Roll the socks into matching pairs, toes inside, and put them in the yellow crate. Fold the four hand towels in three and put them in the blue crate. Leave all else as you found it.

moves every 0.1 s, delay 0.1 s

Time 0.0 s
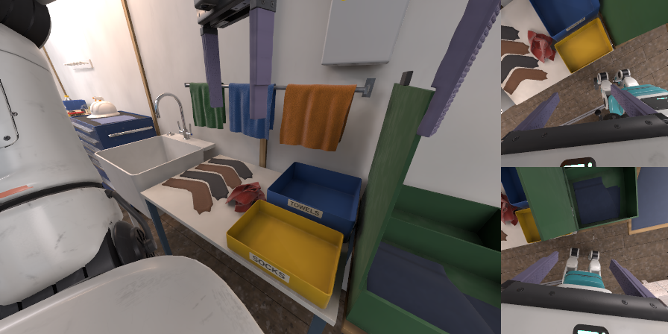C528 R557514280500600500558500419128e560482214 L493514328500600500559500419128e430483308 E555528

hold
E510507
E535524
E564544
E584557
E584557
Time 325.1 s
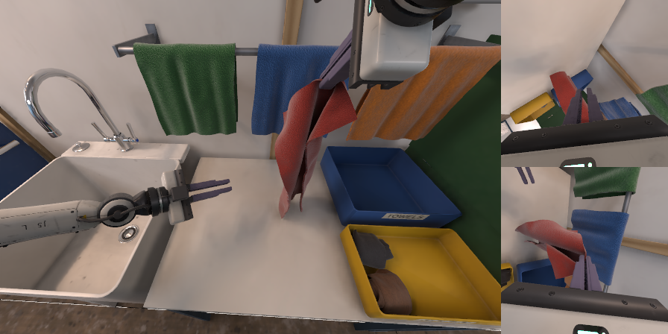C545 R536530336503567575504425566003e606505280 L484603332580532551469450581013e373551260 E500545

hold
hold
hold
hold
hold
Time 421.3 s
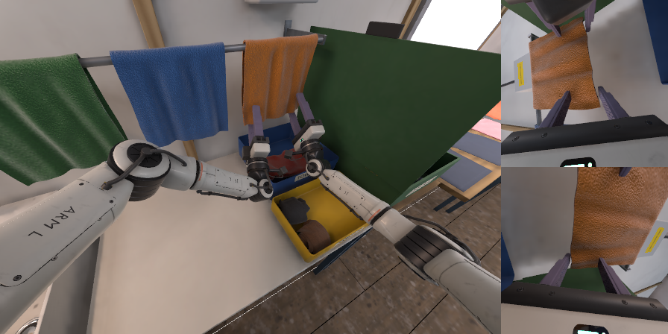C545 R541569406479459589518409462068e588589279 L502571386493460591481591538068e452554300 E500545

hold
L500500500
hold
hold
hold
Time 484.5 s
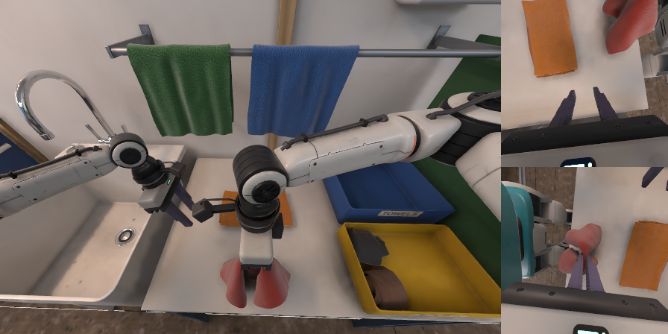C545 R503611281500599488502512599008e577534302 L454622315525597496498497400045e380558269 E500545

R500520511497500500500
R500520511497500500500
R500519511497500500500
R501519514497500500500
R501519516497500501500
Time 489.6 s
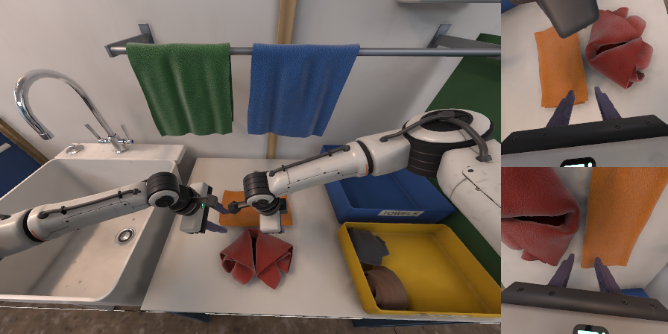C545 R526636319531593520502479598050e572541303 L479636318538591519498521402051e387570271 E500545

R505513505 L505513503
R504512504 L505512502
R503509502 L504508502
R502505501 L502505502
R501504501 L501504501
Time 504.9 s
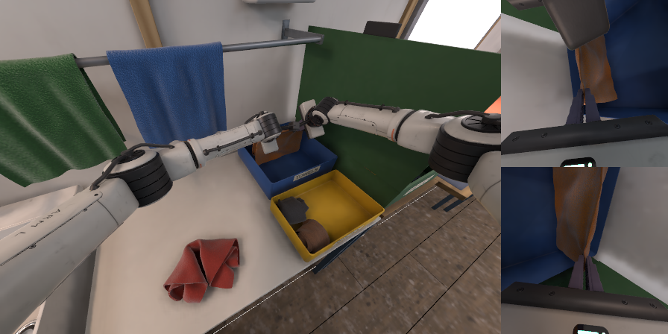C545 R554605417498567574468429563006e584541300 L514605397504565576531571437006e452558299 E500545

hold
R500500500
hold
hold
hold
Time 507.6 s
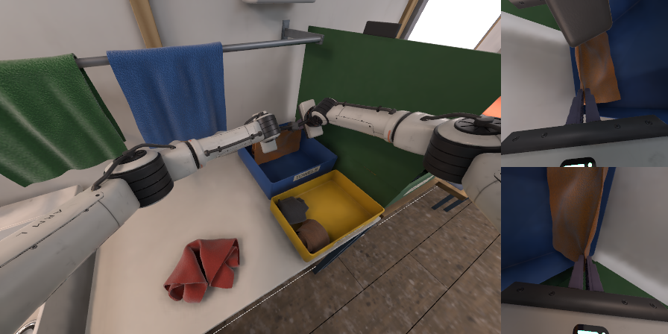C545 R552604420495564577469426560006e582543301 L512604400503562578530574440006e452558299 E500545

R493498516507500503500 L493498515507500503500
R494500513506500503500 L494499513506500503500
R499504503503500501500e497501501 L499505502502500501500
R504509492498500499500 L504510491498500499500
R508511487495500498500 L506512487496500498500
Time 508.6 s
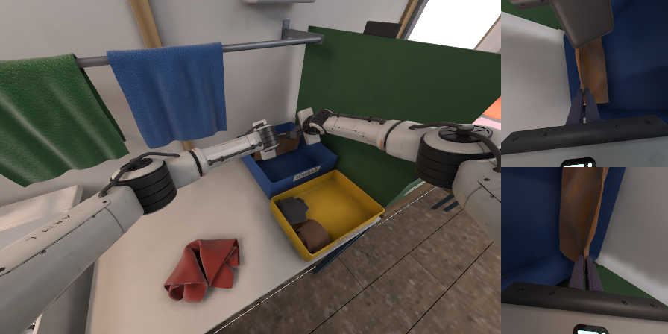C545 R553612419496565576468427560006e582545301 L513612398503563577531573439006e454562298 E500545

R508516484491500496500 L507515484491500496500
R507516484491500496500 L507516485491500496500
R508516484491500496500 L508516485491500496500
R508515484491500495500 L508515484491500496500
R508515485491500495500 L508515484491500496500
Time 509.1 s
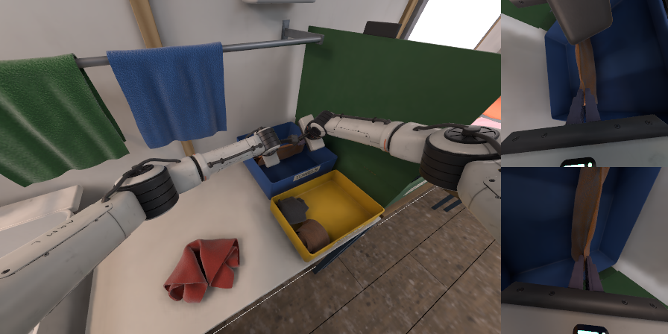C545 R557620411501575566464439570006e583546300 L517620390508573567536561429006e454565297 E500545

R507515485491500496500 L508515484491500495500
R507515484491501496500 L507515484491500495500
R508515484491501495500 L507515484491500496500
R508514485491500495500 L507514485491500496500
R507513486491500496500 L507512486491500496500
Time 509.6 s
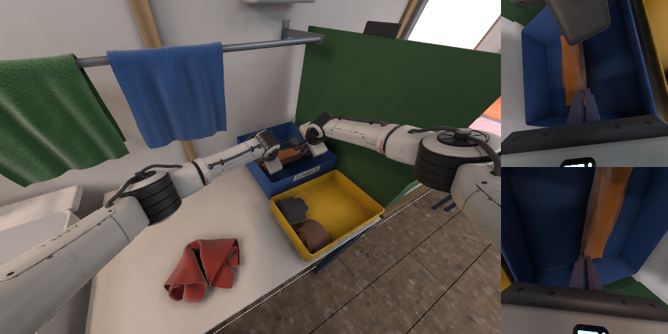C545 R562630401509586551459457580006e582548301 L522630381516583553541543420005e455568296 E500545

R507512487491500496500 L507512487491500496500
R507511487491500495500 L506512487491500496500
R507512486491500495500 L506512486491500495500
R506511487492500495500 L506511487492500495500
R504506493495500497500 L504506492495500498500
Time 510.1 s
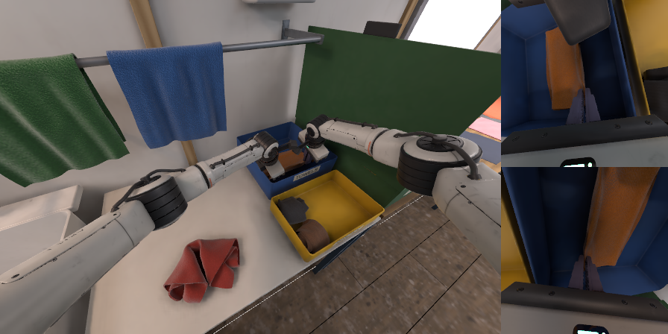C545 R566637394516592536456474586006e576551301 L526636373523590538544526414005e457569294 E500545

hold
L500500500499500500500
hold
R500500500
hold
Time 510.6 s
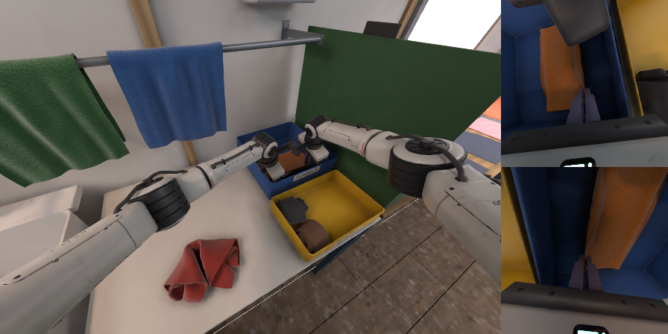C545 R567638392519593532455479587006e573552302 L527638371525591534544520413005e458570294 E500545

hold
L499500500
L499501500
L499501500
hold
hold
R500500500500500500522 L500500500500500500523
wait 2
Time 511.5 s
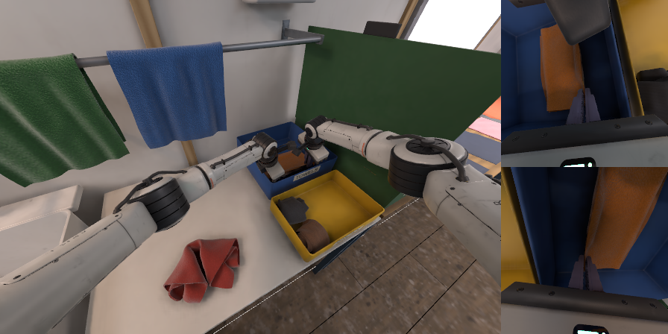C545 R567638392518593532455479587006e574552302 L527638371525591534544521413005e458570294 E500545

hold
hold
hold
hold
hold
R500498499 L500497499e496497502
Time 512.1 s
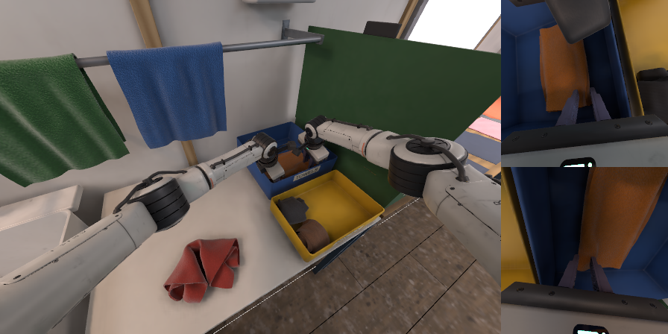C545 R567638392519593532455479587028e574552302 L527638371525591534544521413028e458570294 E500545

R501492497 L500491497
R502487496e512485500 L500487496
R501486496 L501487496
R499483495 L499484496501500500500
R497478494502500501500 L497477495502500501500
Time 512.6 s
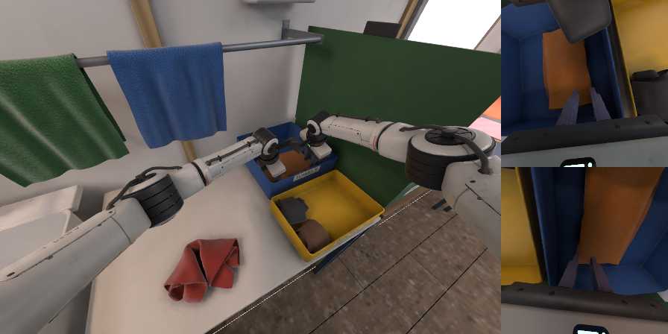C545 R567633390519593532455479587028e578547302 L527633369525591534544521413028e455568295 E500545

R496473494503500501500 L496473493502500502500
R495472494503500502500 L495472493503500502500
R494472493503500502500 L493473493503500502500
R491472491504500502500 L491473492504500502500
R489472491504500503500e515479492 L490472491505500502500
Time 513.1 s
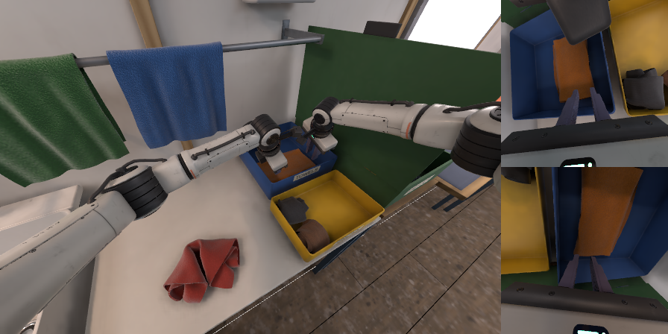C545 R564617386516591538456472585028e589536299 L524617366522589540543528414028e447566297 E500545

R489473491504500503500 L489473490504500502500e484490504
R492479493503500502500 L492480493503500502500
R497490496 L497491497
R499499499500500500500
hold
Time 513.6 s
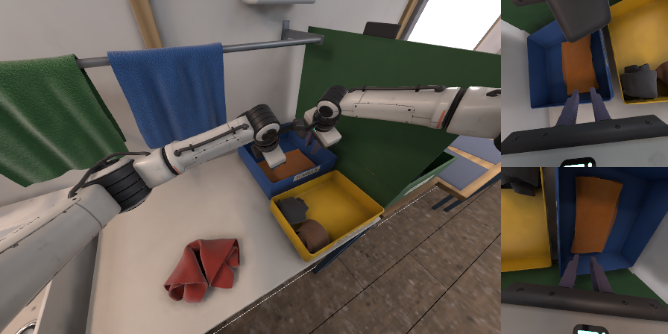C545 R560607383513589543457466584028e595528295 L520607362519587545543534416028e440562299 E500545

L500500500
hold
R499500498500501501516 L498500498500500500522
R495497490498505504500 L491499489497498499500
R491494481497509507500 L484498480494496497500
R489494476496511508500 L481497476493496497500
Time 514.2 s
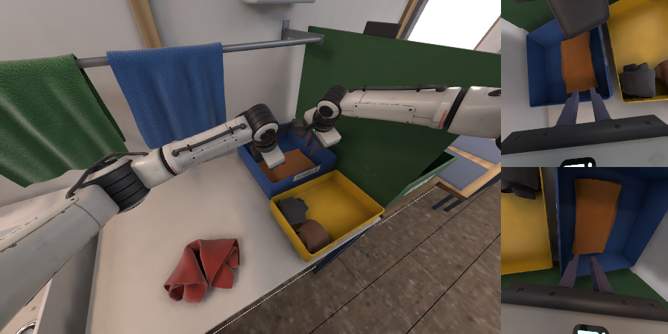C545 R559607381512590542461466585028e596528295 L518607360519588544544532416028e438563298 E500545

R489495475495512508500 L481498475493496497500
R490495475495512508500 L482499475492495497500
R490496475495512508500 L482500476492495497500
R489497475495512508500 L483499476492495498500
R489498474495512508500e506495495 L484500475492495498500
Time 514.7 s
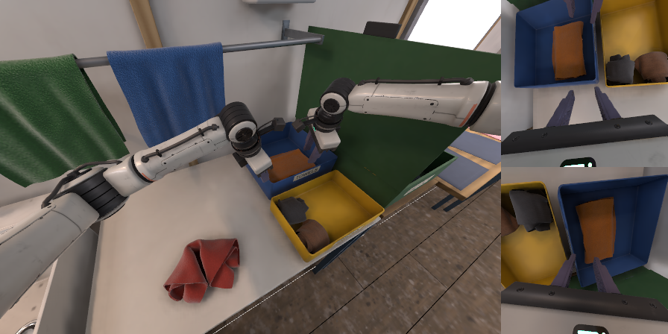C545 R554604367506594532487469594044e600526292 L508606346522591534553518417050e427567296 E500545

R490498473494512507500 L484501476492495498500
R490499473494512506500 L484501476492495498500
R489500473494512506500 L486501476492495498500e485502494
R490501473494512507500 L487502477493495498500
R490501473494512506500 L487503477492495499500
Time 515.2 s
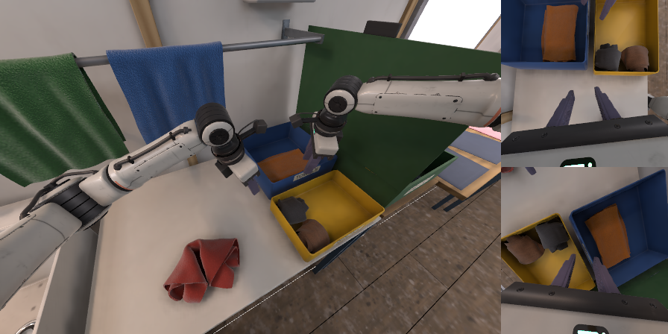C545 R548603352500598522513478597044e604524289 L499606333524594523562504421050e418570292 E500545

R490502472493512506500 L488503476492495499500
R490503472493512506500 L488503477492495499500
R491503471493512505500 L488504477492495499500
R491504471493513504500e505499496 L490503477492495499500
R490505470493513504500e505499496 L490504477492495499500
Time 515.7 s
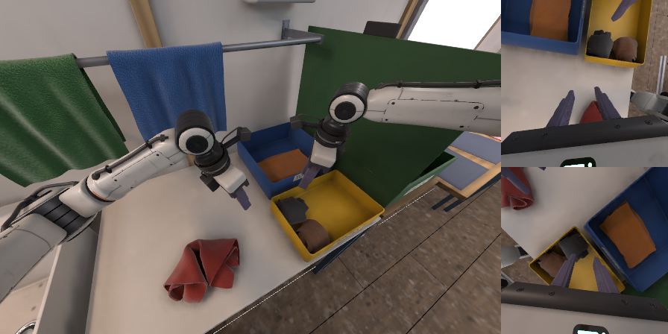C545 R542604337493599511537492592044e608525287 L492608320525596512569491428050e411573288 E500545

R490505470493512504500e506501496 L491505478493495499500e487500494
R491506470493512504500e506503495 L492505478493495500500e485495495
R491506470492512504500e506504496 L492505477492495500500e488498494
R491507469492512504500e504504497 L493506477492495500500
R491509469492512503500e506504496 L493507478492495500500
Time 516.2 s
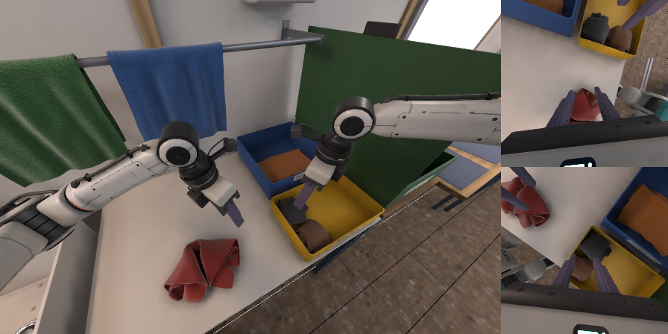C545 R537607320487599500559508580044e611526284 L487610307525597501576480438050e404573284 E500545

R491509469492512503500 L494507478492495500500
R491509468492512503500 L495508478492495500500
R491510468492513502500 L495508478492495500500
R492511468491513502500 L495508478492495500500
R492512467491512502500 L497509478492495501500
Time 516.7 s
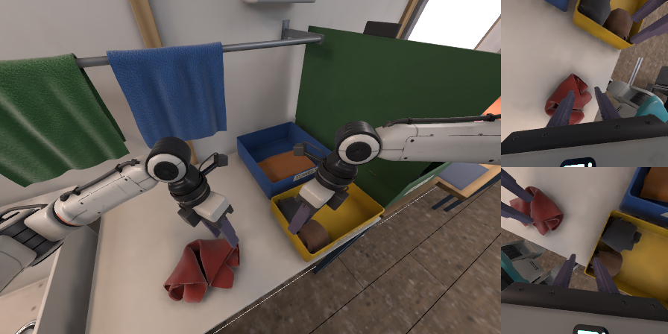C545 R532612302480598490576522561044e614529283 L484614294526596489582472449050e400577279 E500545

R492513466491511502500e503505498 L498509479493495501500
R492513466491511501500 L498510479493495501500
R491513467491512501500 L498510479492495501500
R492513469491511501500 L499510480492496501500
R496508481495507500500 L500506488
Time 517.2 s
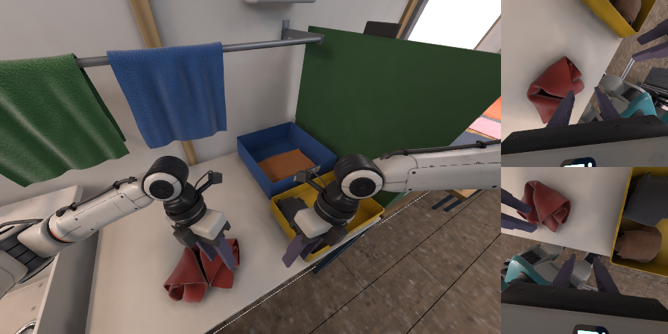C545 R528619283474594479587532538044e615533282 L483620282527594478586467462050e398581274 E500545

R499502493 L500502496499499500500
L499500500
hold
hold
hold
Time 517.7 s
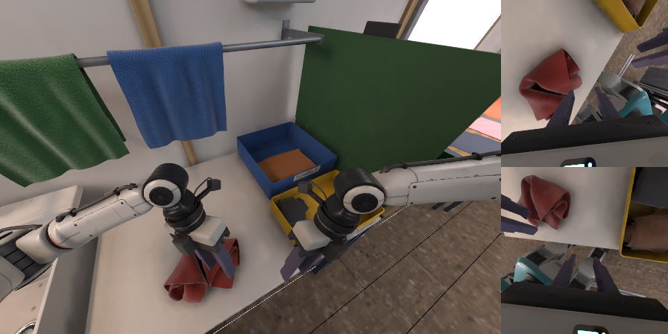C545 R527621278473593476589534531044e616535282 L483621279527593475587465466050e397582272 E500545

R500501501
hold
hold
hold
B500500504
B500500515
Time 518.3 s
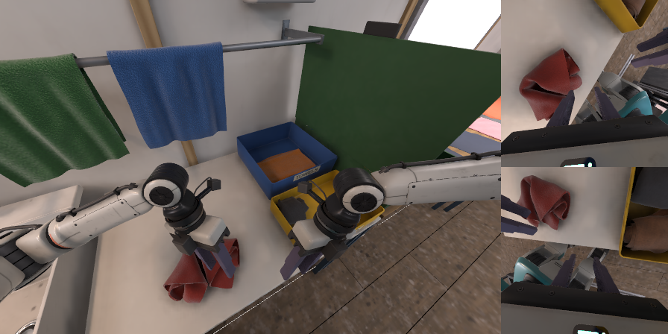C545 R527621278473593476589534531044e615535282 L483621279527593475587465466050e397582272 E500545

B500500529
B500500543
B500500555
B500500563
L499500499 B500500568
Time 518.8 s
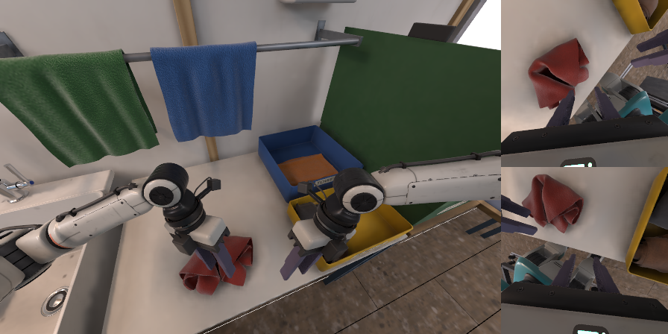C545 R527621278473593476589534531044e617535279 L483621279527593475587465466050e399582275 E500545

B500500570
L500500500 B500500567
B500500561
B500500552
B500500540
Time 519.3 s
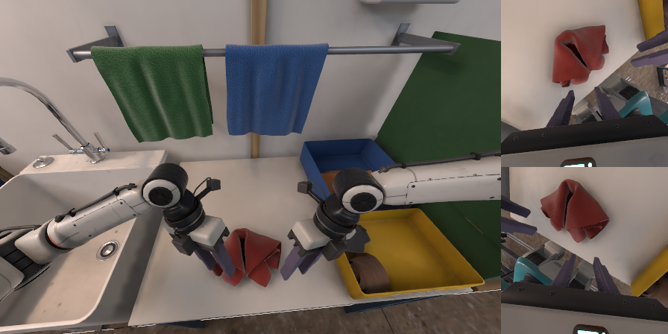C545 R527621278473593476589534531044e617535280 L483621279527593475587465466050e398582274 E500545

B500500525
L501500500 B500500511
hold
hold
hold
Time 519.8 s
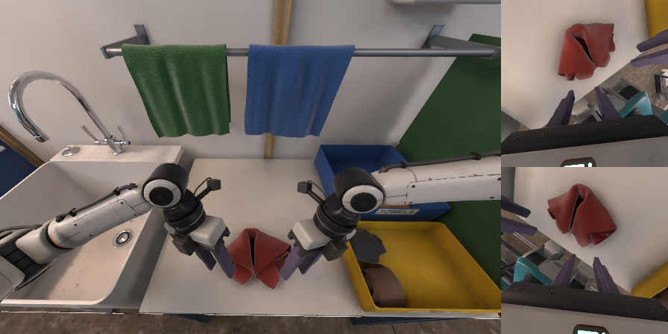C545 R527621278473593476589534531044e615535282 L483621279527593475587465466050e397582272 E500545

hold
L501504499501493502500
L503507499502485503500
L503508499502483504500
L503508499502483504500
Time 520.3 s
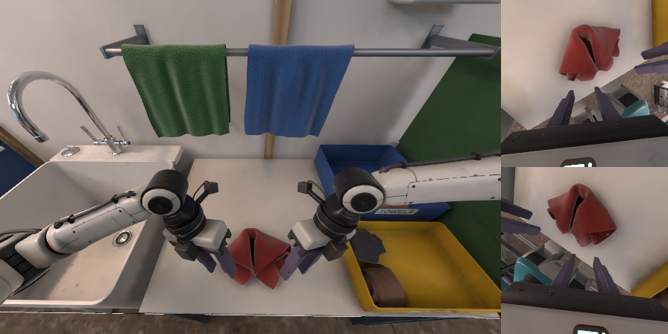C545 R527621278473593476589534531044e615535282 L484623279527594481593469478050e397583271 E500545

L503509498502483504500
L503508498503484504500
L503508499503484504500
L503508499502483504500
L503508499502483504500
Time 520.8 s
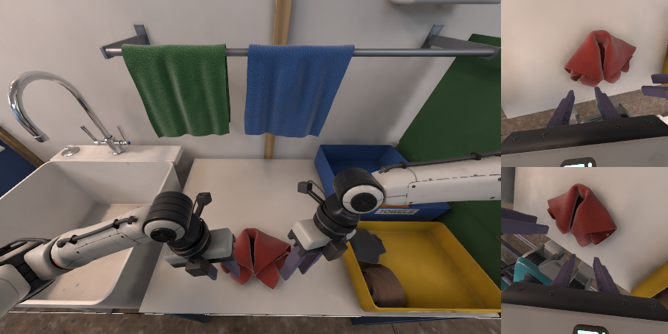C545 R527621278473593476589534531044e615535282 L485628278524597493597477508050e399587269 E500545

L503509498502483504500
L503509498502484504500
L503508498502484504500e510504503
L502508499503483504500e509499508
L502509499503484504500e509498509
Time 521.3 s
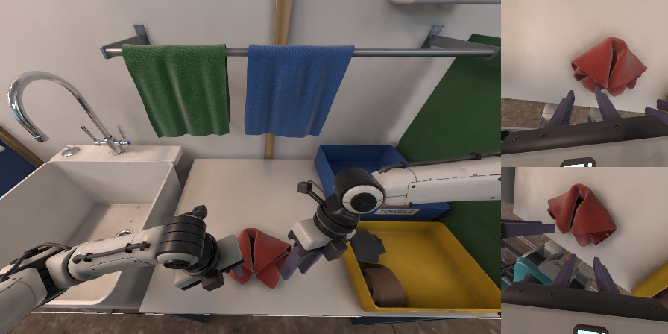C545 R527621278473593476589534531044e615535282 L487632277517599503592483536050e405591269 E500545

L502512499501491502500e504496507
L502516500e499498501
L502518501e498502496
L502517500500500500500
L501512500
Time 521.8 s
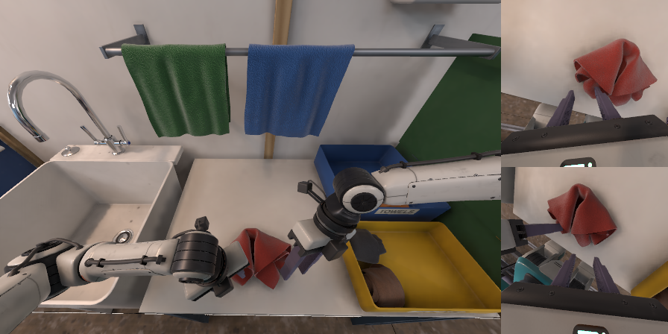C545 R527621278473593476589534531044e615535282 L488641277513599507586485549050e407591271 E500545

L500507500
L499506500
L500505499
L500503500
L500501500
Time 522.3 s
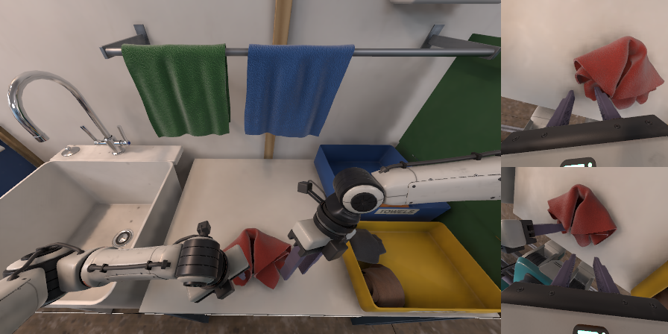C545 R527621278473593476589534531044e615535282 L488644277513599507586485549050e406592269 E500545

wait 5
L501500500
hold
hold
hold
L501500501500500500495
hold
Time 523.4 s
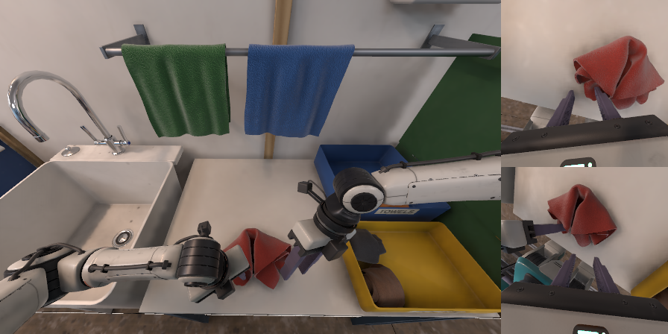C545 R527621278473593476589534531044e615535282 L489645277513599507586485549050e406592269 E500545

L501500501
L502500501
L502500501500500500495
L502500501
L502499501500500500495
